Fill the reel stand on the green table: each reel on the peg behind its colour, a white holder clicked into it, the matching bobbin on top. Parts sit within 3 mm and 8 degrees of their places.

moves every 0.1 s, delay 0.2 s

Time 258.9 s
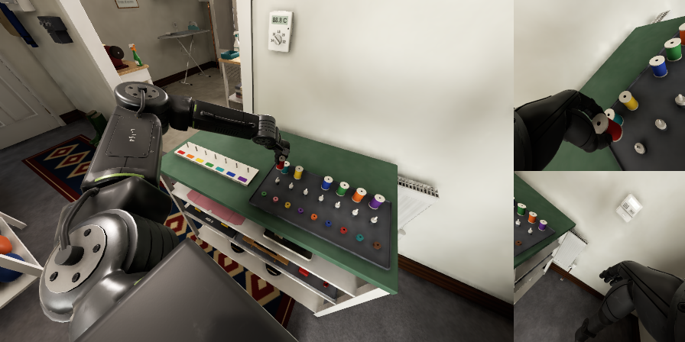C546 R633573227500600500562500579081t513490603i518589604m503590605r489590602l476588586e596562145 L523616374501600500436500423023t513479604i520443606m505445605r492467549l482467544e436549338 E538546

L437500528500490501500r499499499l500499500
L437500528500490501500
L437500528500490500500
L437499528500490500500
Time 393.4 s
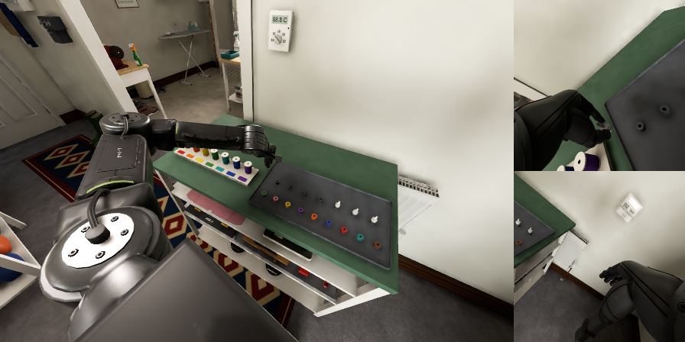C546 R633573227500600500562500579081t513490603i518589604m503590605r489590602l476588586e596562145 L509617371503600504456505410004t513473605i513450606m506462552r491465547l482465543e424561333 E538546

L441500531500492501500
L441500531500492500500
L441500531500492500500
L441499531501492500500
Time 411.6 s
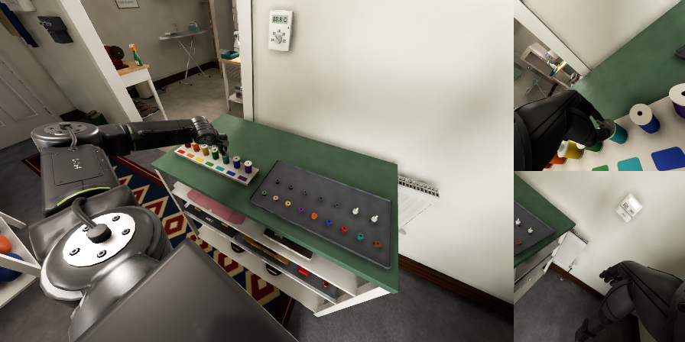C546 R633572227500600500562500579081t513490603i518589604m503590605r489590602l476588586e596561146 L465623395502600505475505403002t513471604i513449606m505463552r491464547l482465543e406559320 E538546

Lt502484494i503516494
Lt501495498i501506498
Lt500501500i499500500
Lt500502500i499499500
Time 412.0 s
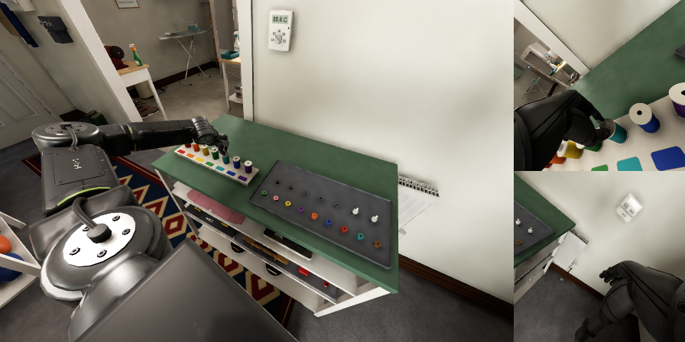C546 R633572227500600500562500579081t513490603i518589604m503590605r489590602l476588586e596561146 L465623395502600505475505403002t513471604i514449606m505463552r491464547l482465543e406559321 E538546

Lt500503501i499499500
Li500499500
Lt501508501i500495500m500500502r500501501l500500501
Lt501511501i500493499r500502503
Lt501513501i500495499m500500504r500501505l500502504
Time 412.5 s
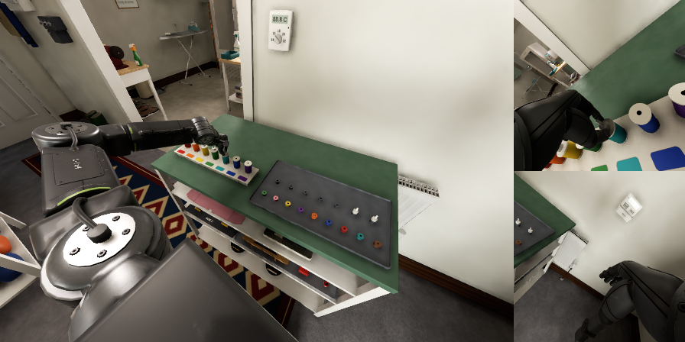C546 R633572227500600500562500579081t513490603i518589604m503590605r489590602l476588586e596561146 L465623395502600505475505403004t512472604i513446606m505463552r491464547l482465543e406559321 E538546

Lt501514501m500500505l501503504
Lt501514501m500500505r500500502l501502504
Lt500513501i500501500m500500505r500500502l501500503
L499499500t500501500m500501504
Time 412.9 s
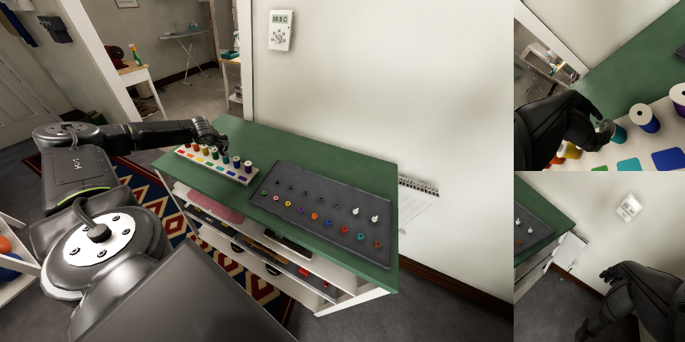C546 R633572227500600500562500579081t513490603i518589604m503590605r489590602l476588586e596561145 L465623395502600505475505403011t513476603i513440605m505463556r491466551l482467546e406559320 E538546

L499488499500501500500t499495500m500500502r500500502l500500502
L501478498500503500500m500500501r500500502
L512471492500504500500m500500501
L525471486500505500500t500498500
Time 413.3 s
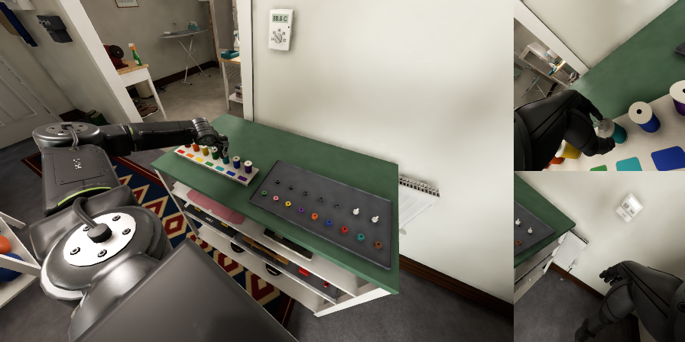C546 R633572227500600500562500579081t513490603i518589604m503590605r489590602l476588586e596561145 L464624395502600504475505403020t513485604i513441605m505463562r491466553l482467549e406559320 E538546

L540477478500506500500r500500501
L551487472500507500500e512497513
L557494468500508500500e518497518
L559498467500508500500e523498521
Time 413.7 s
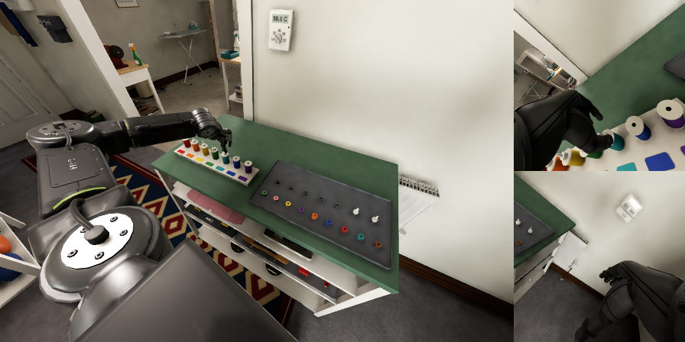C546 R633572227500600500562500579081t513490603i518589604m503590605r489590602l476588586e596561145 L472615391502600504470505405016t513481604i513441605m505464562r491466555l482467550e406558320 E538546

L558499467500508500500e526499523
L558499467500508500500
L558499467500508499500
L559499467500507499500
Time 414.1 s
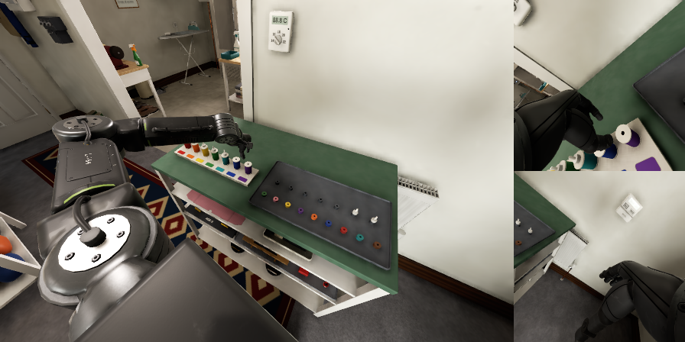C546 R633573227500600500562500579081t513490603i518589604m503590605r489590602l476588586e596561145 L492614380502600505461505408016t513481604i513441605m505464562r491466555l482467550e413559326 E538546

L559500467499507499500
L558500468499508500500e545501522
L558500468499508500500e548500520
L558499468500508500500e551499518
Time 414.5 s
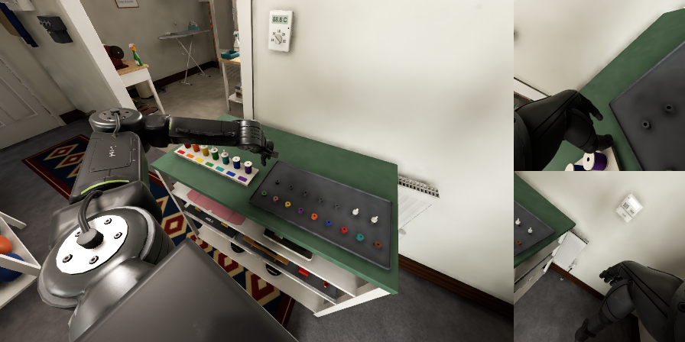C546 R633573227500600500562500579081t513490603i518589604m503590605r489590602l476588586e596561145 L512614369502600504453505412016t513481604i513441605m505464562r491466555l482467550e425559334 E538546

L558499467500508499500e554499515
L558499467500507499500
L558499467500507499500
L558499467500507500500
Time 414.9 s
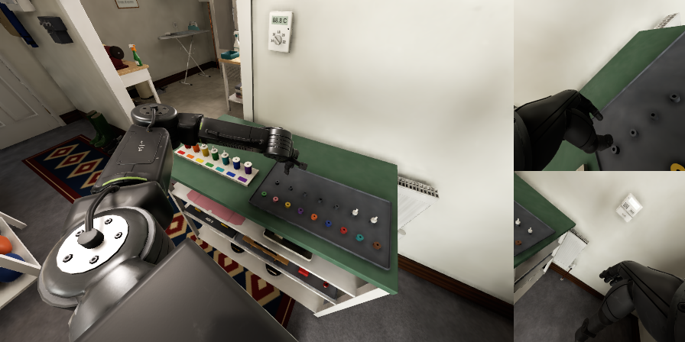C546 R633573227500600500562500579081t513490603i518589604m503590605r489590602l476588586e596561145 L532614358502600504445504417016t513481604i513441605m505464562r491466555l482467550e443559341 E538546

L558499468500508500500
L558499468500508499500e558502497
L558499468500508499500e558501493
L557499467501508499500e558500489
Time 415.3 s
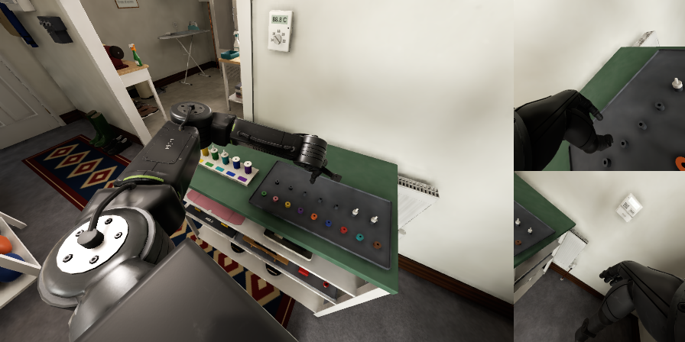C546 R633573227500600500562500579081t513490603i518589604m503590605r489590602l476588586e596561145 L553614347502600503438504422016t513481604i513441605m505464562r491466555l482467550e463560343 E538546

L557501467501507499500e557503485
L555505469500507499500e553507482
L544518475500507499500e544513482
L530530483500507499500
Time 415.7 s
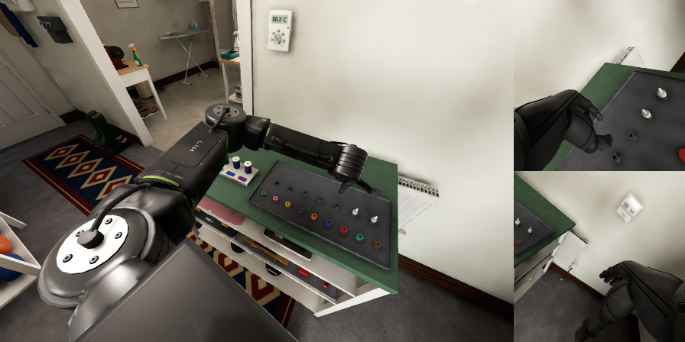C546 R633573227500600500562500579081t513490603i518589604m503590605r489590602l476588586e595561145 L573614335503600503431504428016t513481604i513441605m505464562r491466555l482467550e483560339 E538546

L515535492501506499500
L505531497500504499500
L499519500
L498509500500501499500
